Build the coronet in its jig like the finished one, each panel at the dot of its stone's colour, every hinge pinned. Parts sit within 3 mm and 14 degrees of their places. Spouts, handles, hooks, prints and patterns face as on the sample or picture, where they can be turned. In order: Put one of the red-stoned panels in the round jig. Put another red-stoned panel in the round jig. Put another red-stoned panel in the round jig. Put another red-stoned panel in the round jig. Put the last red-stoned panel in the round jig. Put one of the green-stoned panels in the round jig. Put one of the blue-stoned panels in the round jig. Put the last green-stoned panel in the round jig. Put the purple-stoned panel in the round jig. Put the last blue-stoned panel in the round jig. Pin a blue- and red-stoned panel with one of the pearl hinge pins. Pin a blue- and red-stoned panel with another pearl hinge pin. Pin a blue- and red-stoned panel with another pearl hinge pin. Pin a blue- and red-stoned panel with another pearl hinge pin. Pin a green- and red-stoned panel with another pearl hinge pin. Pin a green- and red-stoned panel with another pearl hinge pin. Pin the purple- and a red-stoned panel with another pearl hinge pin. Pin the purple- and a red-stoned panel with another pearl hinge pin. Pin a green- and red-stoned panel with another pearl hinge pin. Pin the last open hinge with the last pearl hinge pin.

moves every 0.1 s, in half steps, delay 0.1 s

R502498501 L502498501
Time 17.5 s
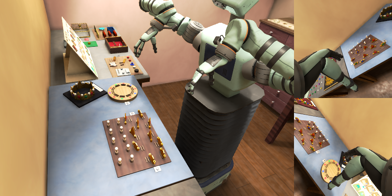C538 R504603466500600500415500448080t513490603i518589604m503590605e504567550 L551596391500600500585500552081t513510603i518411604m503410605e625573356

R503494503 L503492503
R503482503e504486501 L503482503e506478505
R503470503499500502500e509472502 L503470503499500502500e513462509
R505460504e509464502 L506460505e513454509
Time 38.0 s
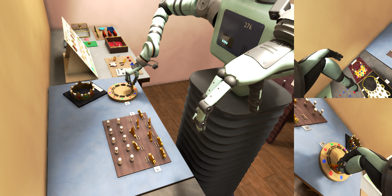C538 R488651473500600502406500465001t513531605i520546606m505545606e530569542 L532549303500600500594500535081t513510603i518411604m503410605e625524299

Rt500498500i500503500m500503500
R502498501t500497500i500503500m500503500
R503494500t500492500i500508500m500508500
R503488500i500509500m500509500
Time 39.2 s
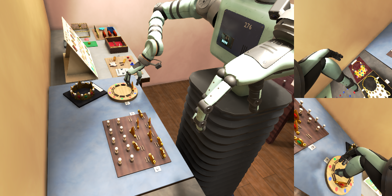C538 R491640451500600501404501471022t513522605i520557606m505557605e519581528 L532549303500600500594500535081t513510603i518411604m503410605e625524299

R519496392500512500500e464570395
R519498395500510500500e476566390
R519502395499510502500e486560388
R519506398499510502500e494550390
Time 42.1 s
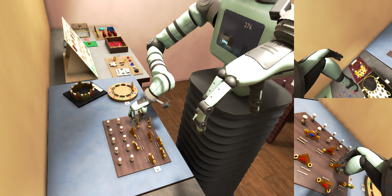C538 R498654408500600500401500485002t513531605i521545606m505548605e516604486 L532549303500600500594500535081t513510603i518411604m503410605e625524299

Rt500501499i499498499m500499500
Rt501506498i499496499m500499499
Rt501509497
R502496504i499496499m500498499
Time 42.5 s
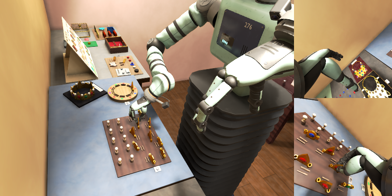C538 R498654408500600500401500485001t513531604i520544606m505547605e516604486 L532549303500600500594500535081t513510603i518411604m503410605e625524299

R502480504e493494499
R499464510500498500500i499496498m500497498e488488508
R490456533502488501500e482472540
R482456561502474501500e475450576
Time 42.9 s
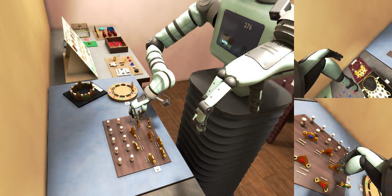C538 R498649409500600500402500483000t513532604i520544606m506547605e514600491 L532549303500600500594500535081t513510603i518411604m503410605e625524299

R475466584500460500500e476426611
R471480602500448500500e487408629
R469488607500438500500
R470492606500432500500
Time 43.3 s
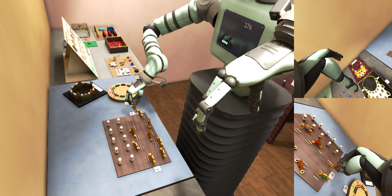C538 R492643428499600500413499451000t513532604i520544606m506547605e511581517 L532549303500600500594500535081t513510603i518411604m503410605e625524299

R470496606500428500500
R471498602498430499500
R476496577497450500500
R481496550497468500500
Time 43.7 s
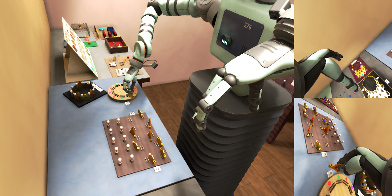C538 R486643450499600500448499415000t513532604i520544606m506547605e515560532 L532549303500600500594500535081t513510603i518411604m503410605e625524299

R489498538500474500500
R490498536500476500500
R486500538502480501500e495468496
R482498545503476503500e525514526
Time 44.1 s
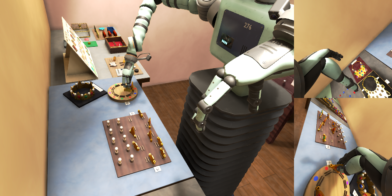C538 R482643459499600498465498406000t513532604i520544606m506547605e514550530 L532549303500600500594500535081t513510603i518411604m503410605e625524299

R485500561501466498500e541540541
R483500575498458499500
R480500575497460500500
R480510570497466500500
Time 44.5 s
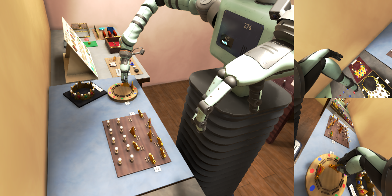C538 R478643473499600499490499400000t513532604i520544606m506547605e521558537 L532549303500600500594500535081t513510603i518411604m503410605e625524299

R484516549497478500500
R495522525500490500500
R501518508
hold
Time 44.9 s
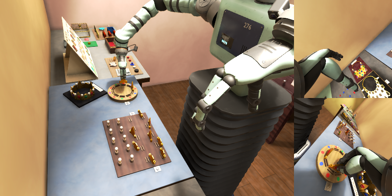C538 R475648482500600497504497400000t513532604i520544606m506547605e522563537 L532549303500600500594500535081t513510603i518411604m503410605e625524299

hold
hold
hold
hold
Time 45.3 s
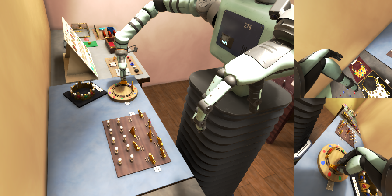C538 R475648482499600498504498400000t513532604i520544606m506547605e522563537 L532549303500600500594500535081t513510603i518411604m503410605e625524299

hold
hold
R501496498
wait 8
R503498500501508498500
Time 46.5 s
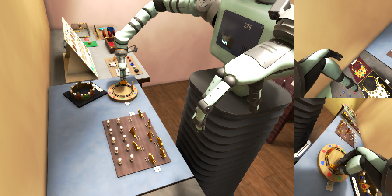C538 R475648482499600498504498400000t513532604i520544606m506547605e522563537 L532549303500600500594500535081t513510603i518411604m503410605e625524299

R500500500501518498500
R500500500504522498500
R502500501504520498500
R502502501
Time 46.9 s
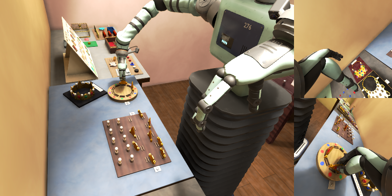C538 R475649482501600500489500401000t513532604i520544606m506547605e522561538 L532549303500600500594500535081t513510603i518411604m503410605e625524299

R502506501500504500500
R500508500
R501506498
R503502500
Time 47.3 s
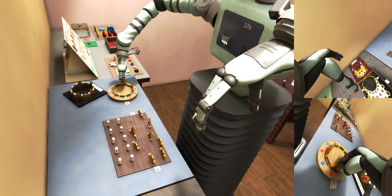C538 R475651482501600500488500401000t513532604i520544606m506547605e522563537 L532549303500600500594500535081t513510603i518411604m503410605e625524299

hold
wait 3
Rt501503499i500498499m500499499
R502500501t500501500i500499500m500499500
Rt500499500i500501500m500501500
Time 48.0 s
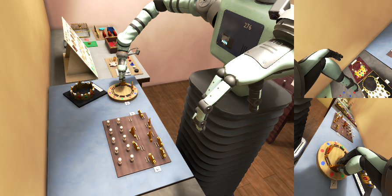C538 R475651482501600500488500401001t513532604i521544606m506547604e522563537 L532549303500600500594500535081t513510603i518411604m503410605e625524299

Rt500498500i500502500m500502500
Rt500498500i500503500m500503500
R503498500t500497500i500503500m500503500
R501494498t500491500i500511500m500508500
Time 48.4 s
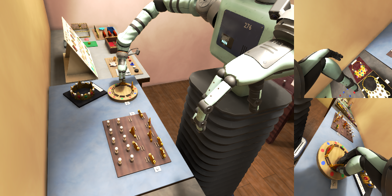C538 R475651482501600500488500401006t513530604i521547606m506550605e522563537 L532549303500600500594500535081t513510603i518411604m503410605e625524299

R500488500t500492500
R504474498t500495500e500478503
R508460491500502500500t500498500e497468503
R520456467500514500500
